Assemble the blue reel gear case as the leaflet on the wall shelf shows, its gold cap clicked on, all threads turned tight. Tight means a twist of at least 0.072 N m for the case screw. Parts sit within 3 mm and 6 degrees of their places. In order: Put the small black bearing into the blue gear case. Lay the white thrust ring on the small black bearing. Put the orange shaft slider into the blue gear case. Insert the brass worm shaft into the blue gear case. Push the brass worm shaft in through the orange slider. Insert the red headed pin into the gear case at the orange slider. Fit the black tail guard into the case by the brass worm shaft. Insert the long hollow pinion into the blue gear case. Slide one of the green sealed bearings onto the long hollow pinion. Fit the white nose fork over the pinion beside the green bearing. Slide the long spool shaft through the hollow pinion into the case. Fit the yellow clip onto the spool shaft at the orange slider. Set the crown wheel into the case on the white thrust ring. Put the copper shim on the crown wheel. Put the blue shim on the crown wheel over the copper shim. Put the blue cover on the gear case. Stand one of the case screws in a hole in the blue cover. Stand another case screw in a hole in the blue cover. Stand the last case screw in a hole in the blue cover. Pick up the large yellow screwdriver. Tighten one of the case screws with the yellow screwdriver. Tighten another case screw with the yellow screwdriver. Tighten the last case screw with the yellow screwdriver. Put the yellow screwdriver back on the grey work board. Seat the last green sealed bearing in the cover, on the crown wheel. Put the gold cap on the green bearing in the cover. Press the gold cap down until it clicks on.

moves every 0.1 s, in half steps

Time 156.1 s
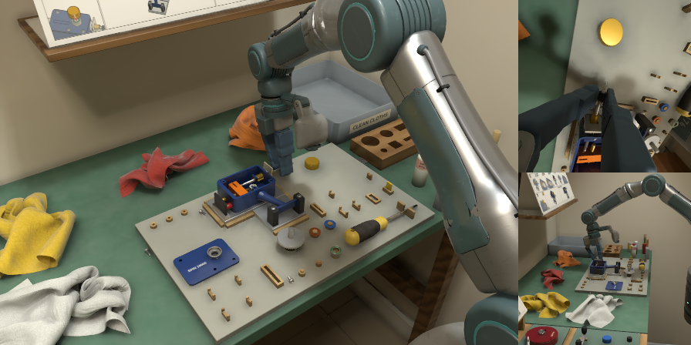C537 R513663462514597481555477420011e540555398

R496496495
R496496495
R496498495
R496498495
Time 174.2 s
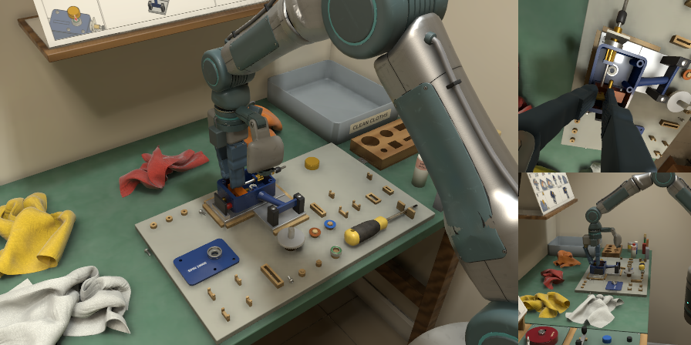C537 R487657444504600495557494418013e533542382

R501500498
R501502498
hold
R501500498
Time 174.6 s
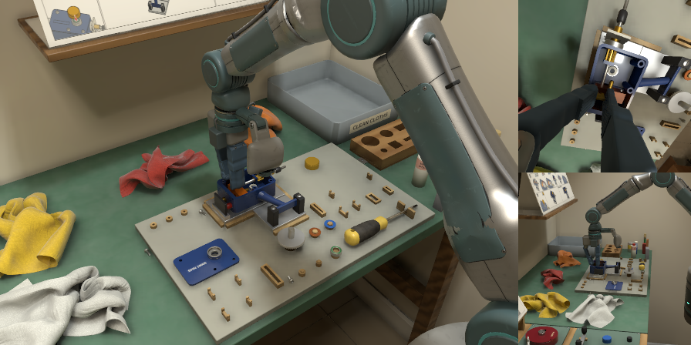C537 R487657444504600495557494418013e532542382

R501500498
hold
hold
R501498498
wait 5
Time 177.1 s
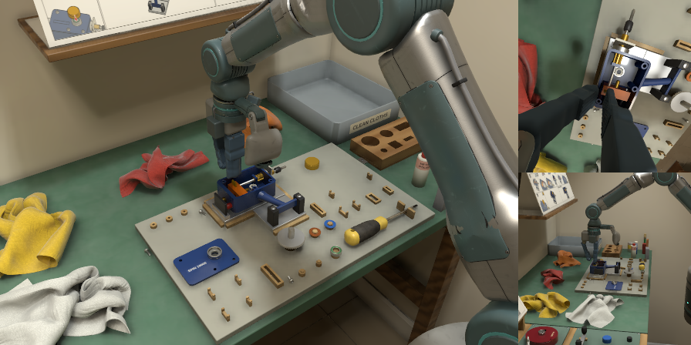C537 R485653447500600499557499418012e534540380

hold
hold
hold
hold
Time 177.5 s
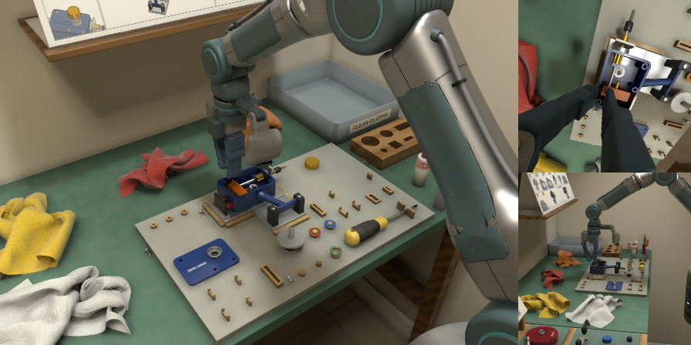C537 R485653447500600499557499418012e534540380

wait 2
R499500497
R499504497
R501506498
R501504498
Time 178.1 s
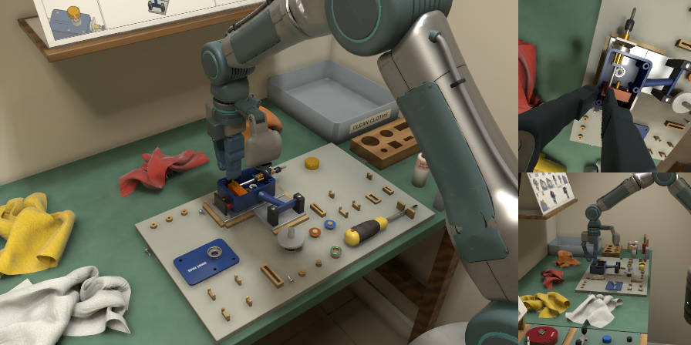C537 R485654447500600499557499418012e533541381

R502502497
R502504497502502501500
R501504498
R501502498
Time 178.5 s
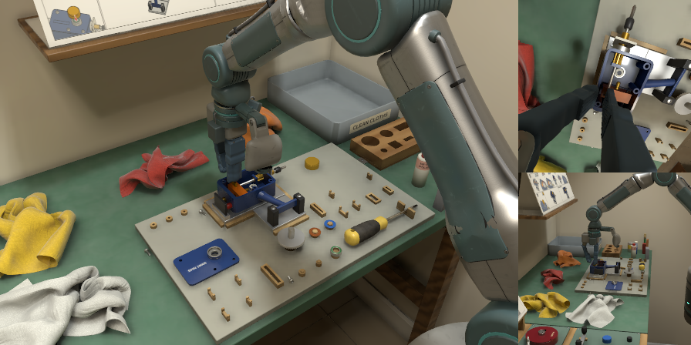C537 R485655447500600500556500417012e533541381

R500502500
hold
R501500498
R499500497
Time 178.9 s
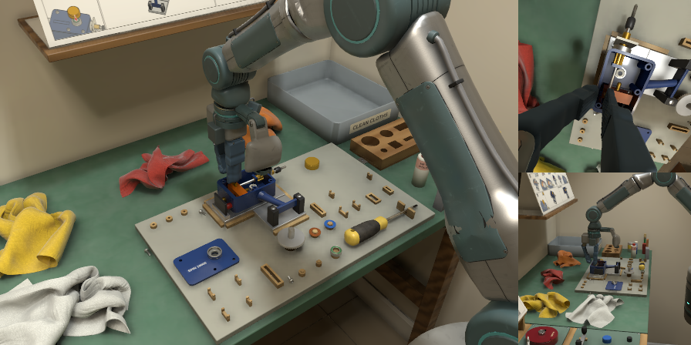C537 R485656447500600500556500417012e533541381

R499500497
R501500498
R501500498
R501502498
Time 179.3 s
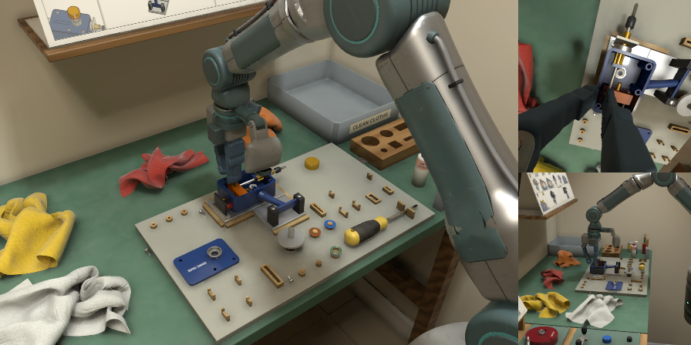C537 R485656447500600500556500417012e533541381

R501504498
R501498498
hold
hold
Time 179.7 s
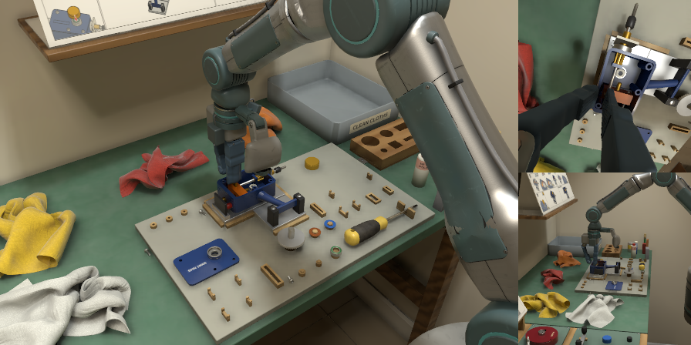C537 R485656447500600500556500417012e533541381

hold
hold
hold
R501492498
R501488498
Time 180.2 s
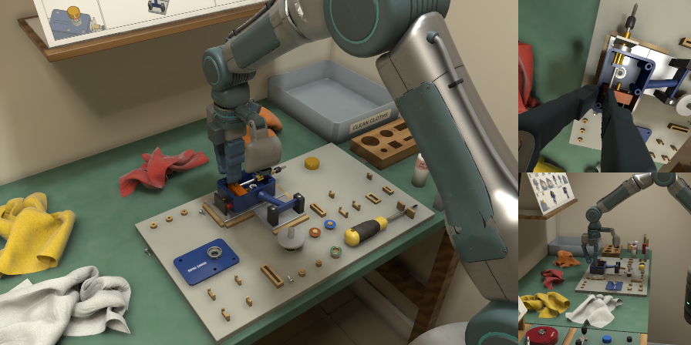C537 R485656447500600500556500417012e533541381

R501478498
R501472498
R501474498
R502484497
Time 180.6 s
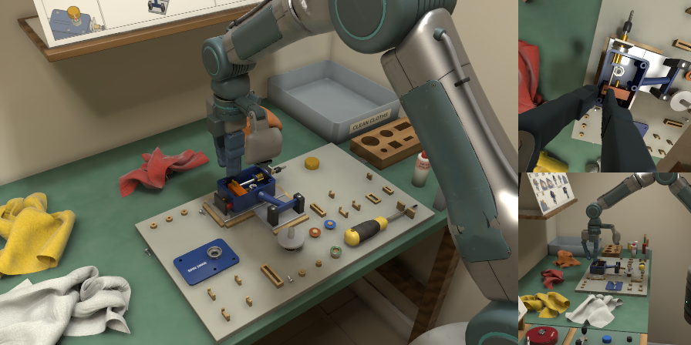C537 R485651447500600500556500417012e534540380

R501492498
hold
hold
hold
hold
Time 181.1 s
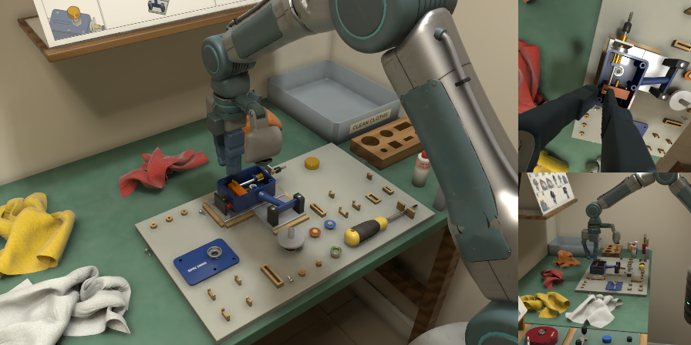C537 R485651447500600500556500417012e534539380

R510498485500500500503
R522500471500500500505
R541502450
R556504432
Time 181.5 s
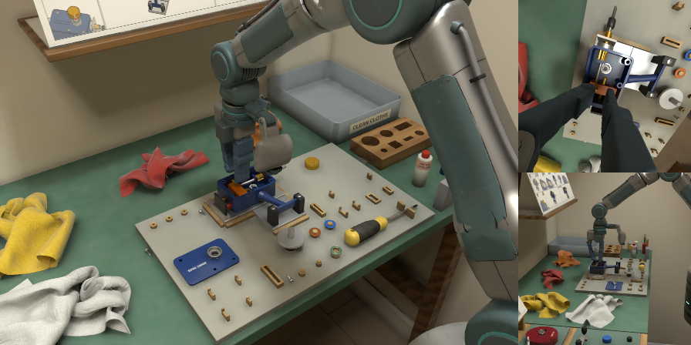C537 R489651442500600500556500417017e537535376

R565504418
R567504415498498499503
R567506415
R567508417
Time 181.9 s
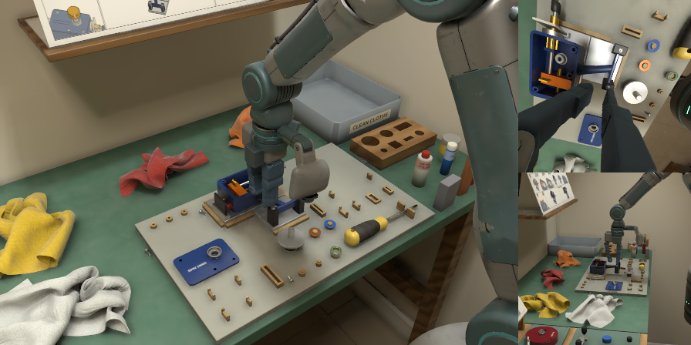C537 R505653422500600500557500418020e545526366

R563510422
R555510431
R537510453
R520510475
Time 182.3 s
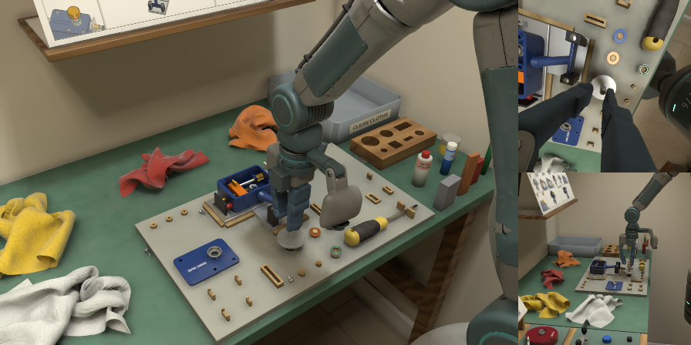C537 R514655411500600500557500418020e551521358

hold
R502500497
hold
hold
R501498498
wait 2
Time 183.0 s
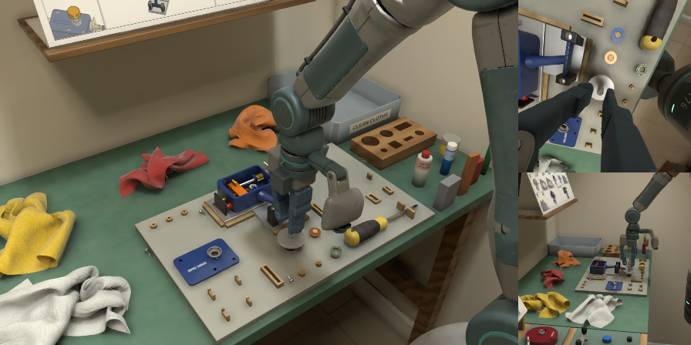C537 R515656410500600499557499418020e551521358

R501502498
R501508498
R501518498
R502524501
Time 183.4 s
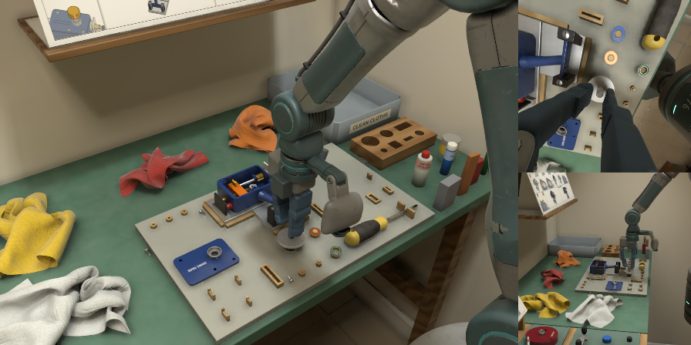C537 R515659410500600499557499418020e550521359

R502522501503502499500
R500516500
R498508499
hold
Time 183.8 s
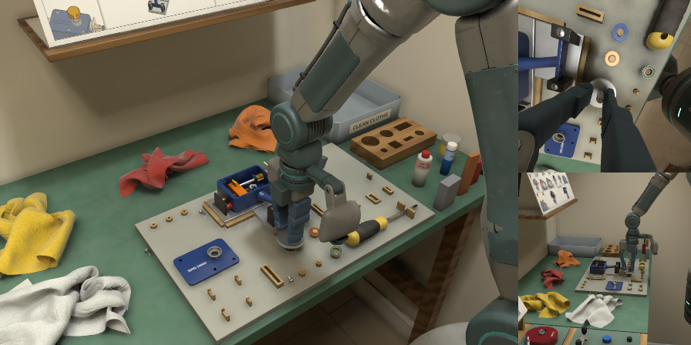C537 R515663410500600500556500417020e548523362

R500498500
R500498500500500500489
hold
R501498498
hold
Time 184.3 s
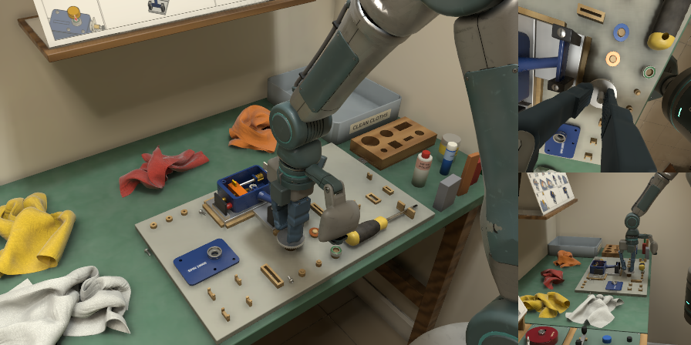C537 R515663411500600500556500417020e548523362

hold
hold
hold
hold
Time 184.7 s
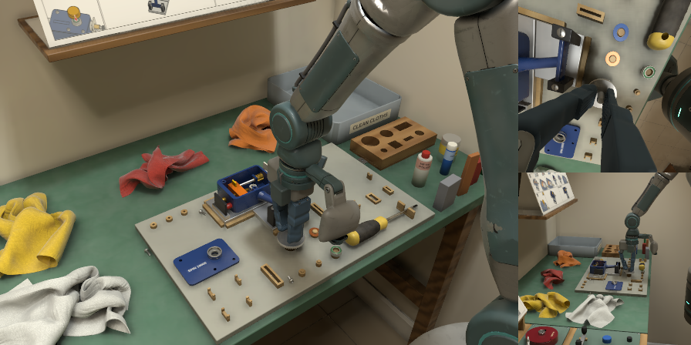C537 R515663410500600500556500417011e548523362

hold
hold
R501498498500500500497
hold
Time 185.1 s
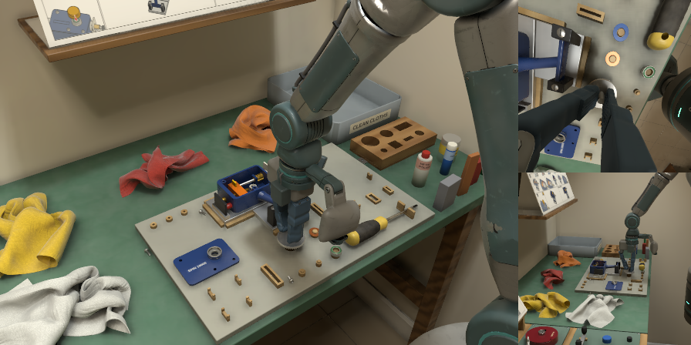C537 R515663410501600500556500417011e548523362

hold
R501494498
R501488498
R501478498
R500472500
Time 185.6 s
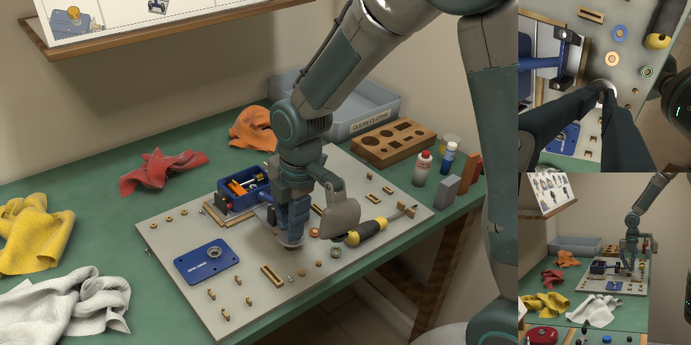C537 R515661410501600500556500417010e549522361

R497466505
R493462514
R482456536498500499500
R471452560
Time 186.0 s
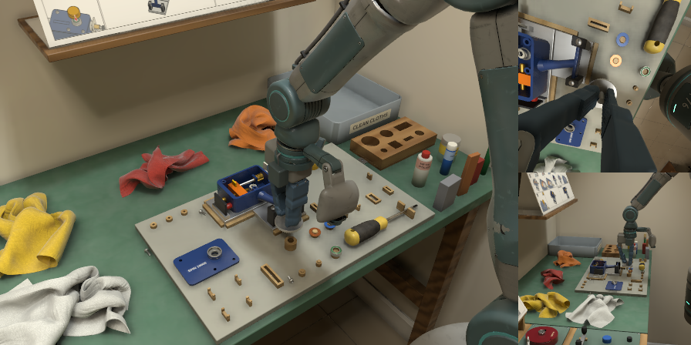C537 R513653414501600500556499417010e551521359

R462456581498500499500
R458464590
R454478597497500501500
R452490596
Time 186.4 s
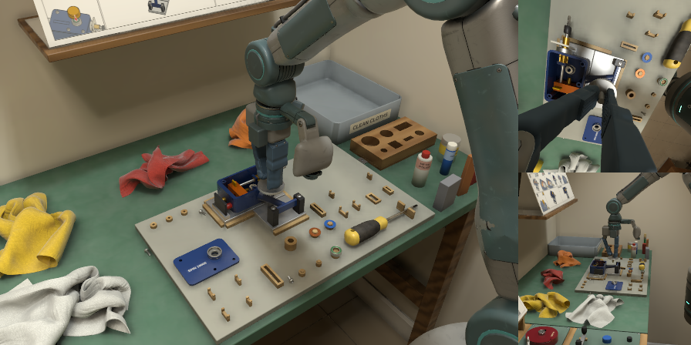C537 R504646433501600498556497417010e546527369

R460508584500500500500
R469522564501500498500
R483524537
R493518514
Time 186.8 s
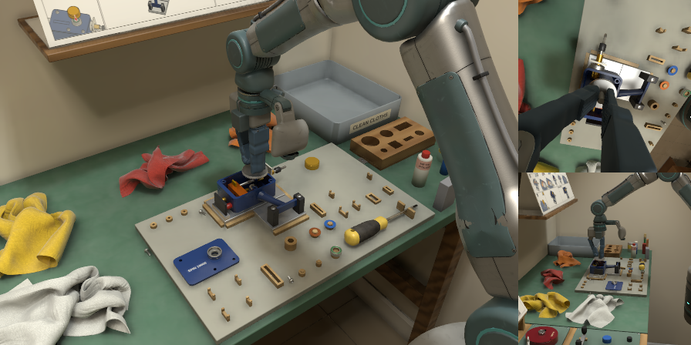C537 R497649447503600496556495417010e540537380

R499508502
hold
hold
hold
hold
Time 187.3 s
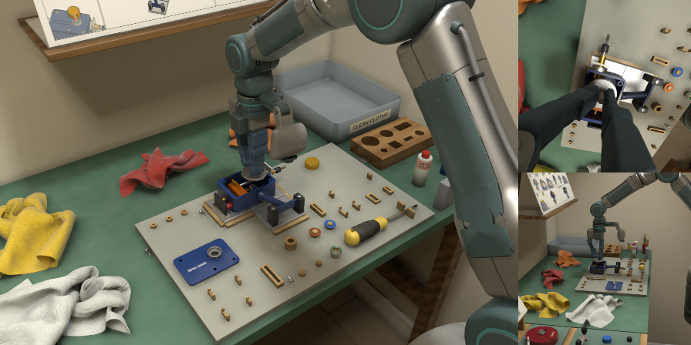C537 R497651448502600497556496417010e539537380

R501498498
R501502498
R501506498
R499510497502498501500
R499508497
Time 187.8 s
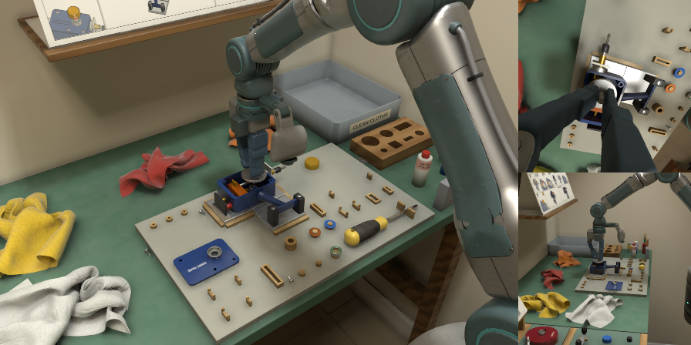C537 R497652448502600497556496417010e539538381

R499504497
hold
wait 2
R501498498
R501500498
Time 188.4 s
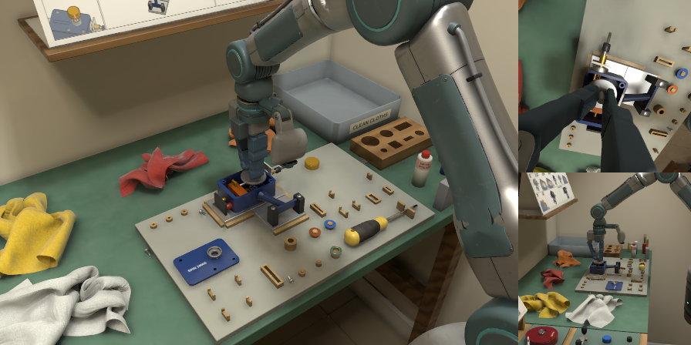C537 R497654448502600498557497418010e539538381

R501502498
R501502498
R499502497
R499502497
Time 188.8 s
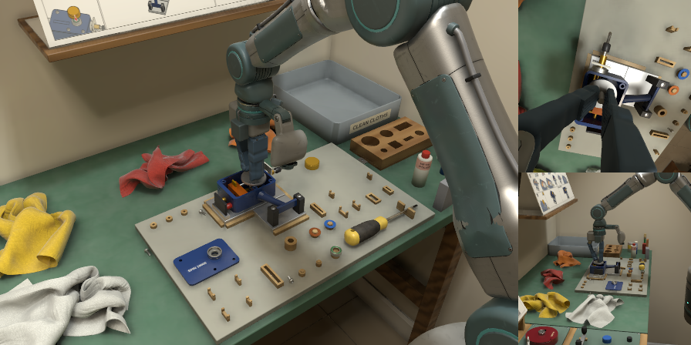C537 R497655448502600498557497418010e539538381

R499502497
R501502498
R501502498
R501502498
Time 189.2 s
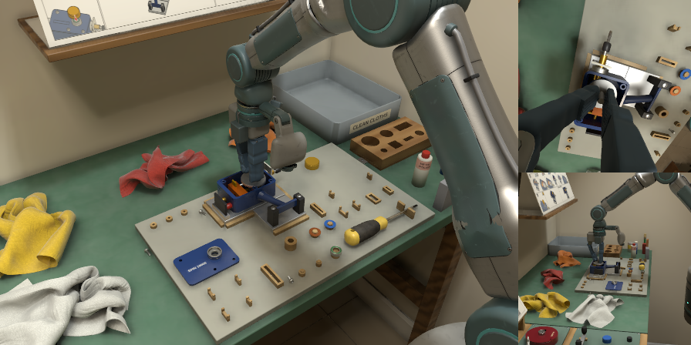C537 R496656448502600498557497418010e538539382

R501502498
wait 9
R501500498
R501502498
R501504498
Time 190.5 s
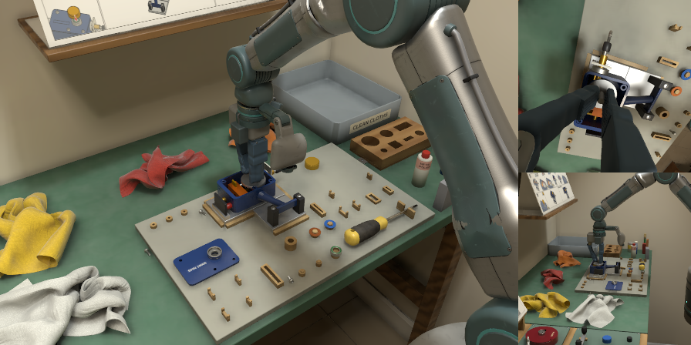C537 R497656448502600498557497418010e538539382

R501506498
R501508498
R501508498
R501510498
R501498498
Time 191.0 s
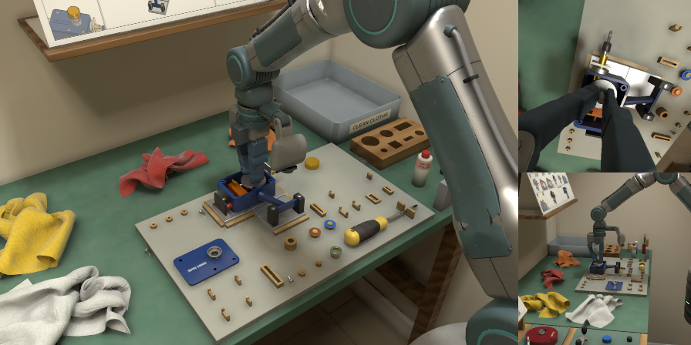C537 R497657448502600498557497418010e538539382

hold
hold
hold
hold
hold
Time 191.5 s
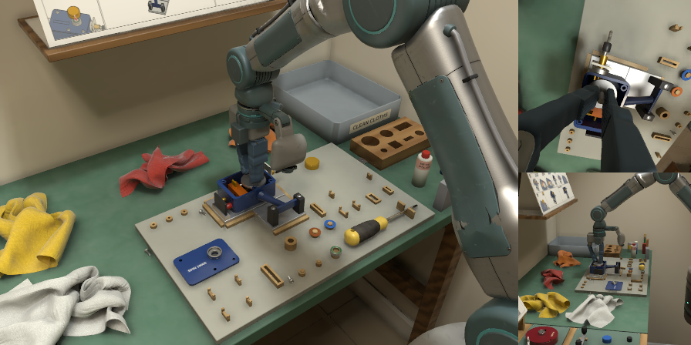C537 R497657448502600498557497418010e538539382

R499498497500502500507
hold
hold
hold
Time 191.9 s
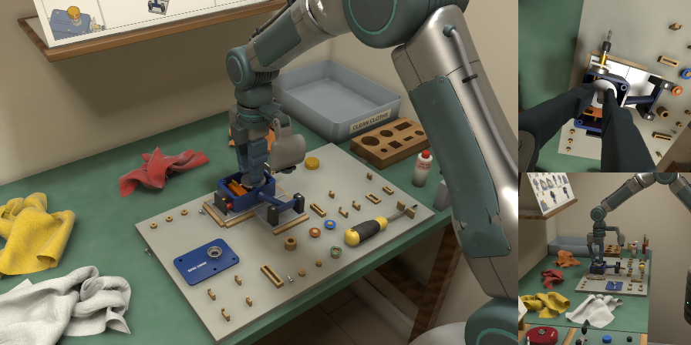C537 R496657448502600498556497417018e538539382

R501496498
hold
R502492497
R502486497
R501476498
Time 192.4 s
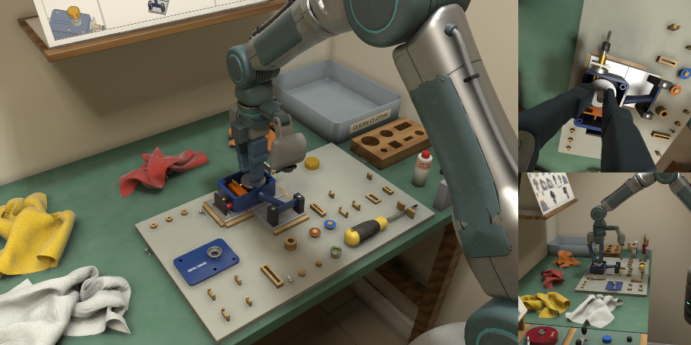C537 R497656447502600498556497417018e538538381

R501470498
R501470498
R499476497
R499484497
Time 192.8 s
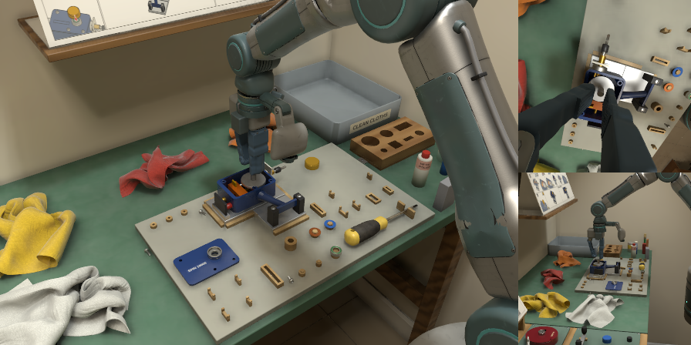C537 R497650448502600498556497417018e540537380

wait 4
R501498498
hold
hold
R508496491500496500503
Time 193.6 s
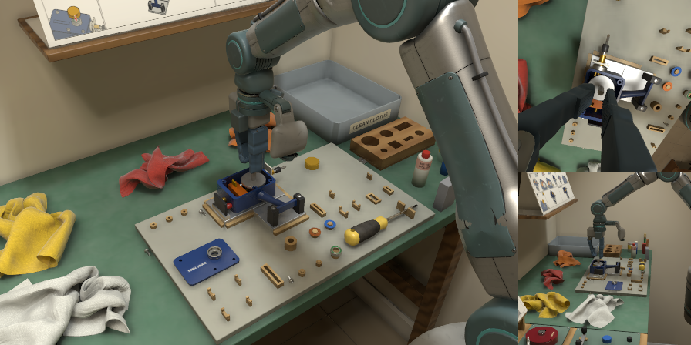C537 R497650447502600498556497417018e540536379

R518494481498492499506
R538496463496482495500
R556502446493474493509
R571508434492468491500
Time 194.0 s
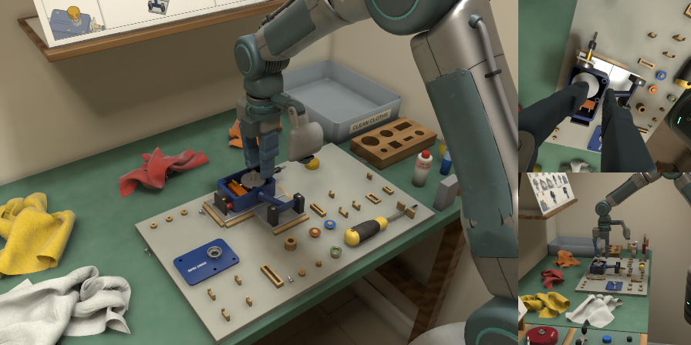C537 R504650441505600495566493425027e543533376

R577514429491466489500
R577520427490464487500
R574526430491466490500
R567536436491470489500
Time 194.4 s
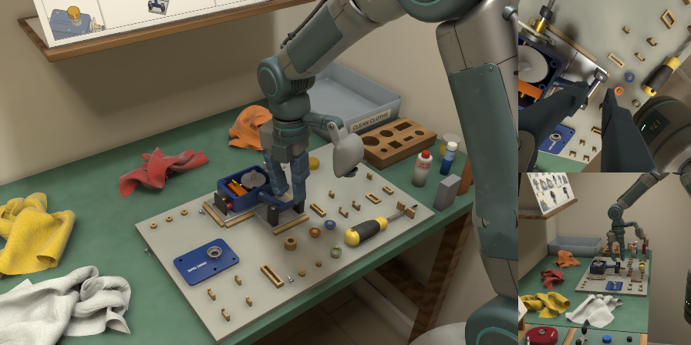C537 R518653428513599492580485442027e548527370

R560544446493474490500
R542540462496480493500
R527526475497488495500
R511512487
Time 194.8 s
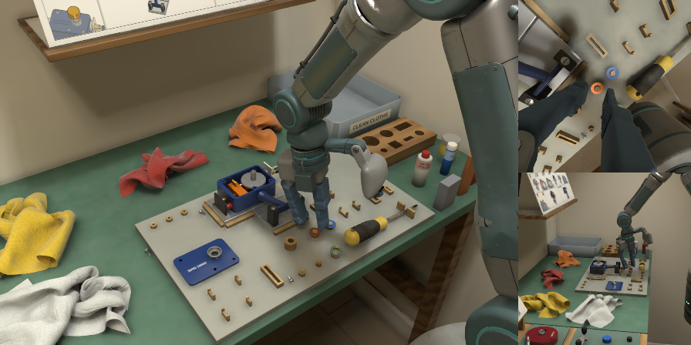C537 R529662418520598490588478458027e548527370

hold
R501498497500500500500
hold
hold
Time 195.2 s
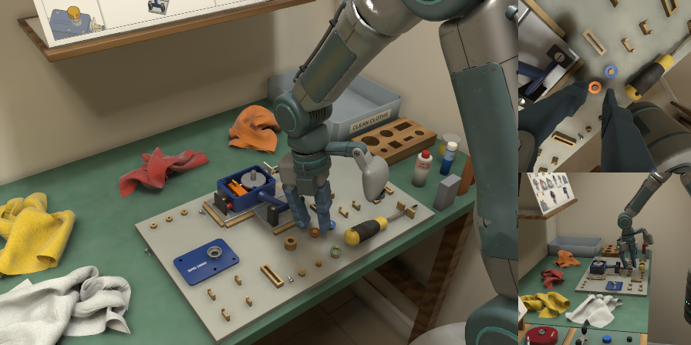C537 R529663417520597490588477458027e548527370

hold
R500502500
R500508500
R501516497
R501522497
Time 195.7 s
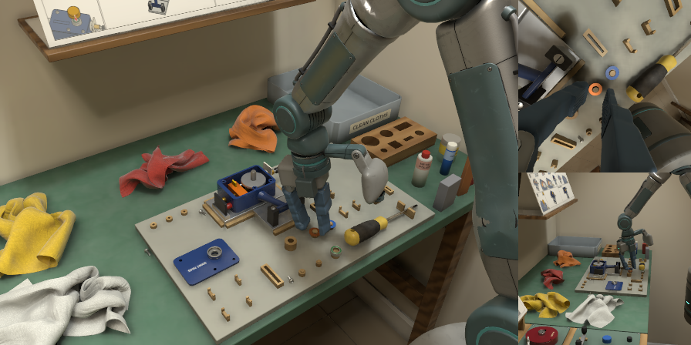C537 R529665417520597490588477458027e547528372

R501522497
R500516500
R499508498
R499502498
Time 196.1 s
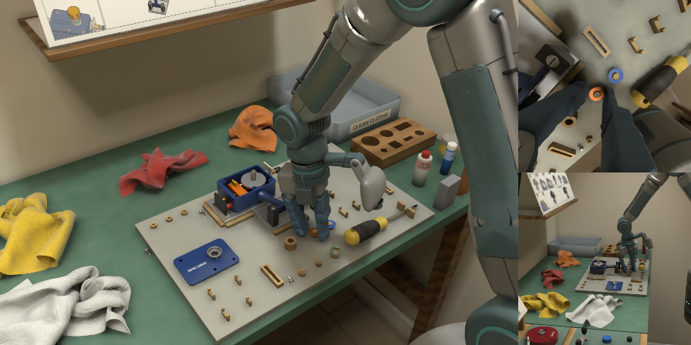C537 R529669417520597490588477458027e546530374

R499498498
R499496498500500500494
hold
hold
hold
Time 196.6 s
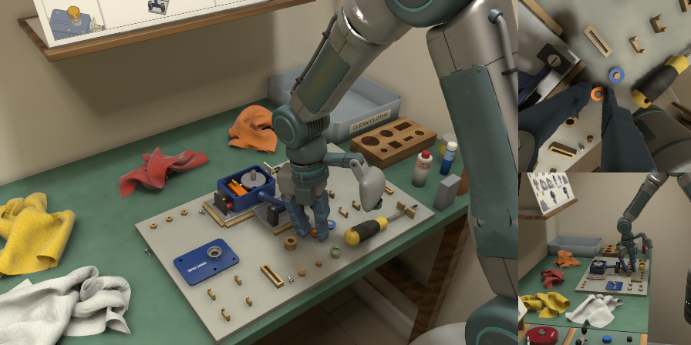C537 R529669417520597490588477458022e545530374

hold
hold
R502494499
R502488499
R498474501500498500500
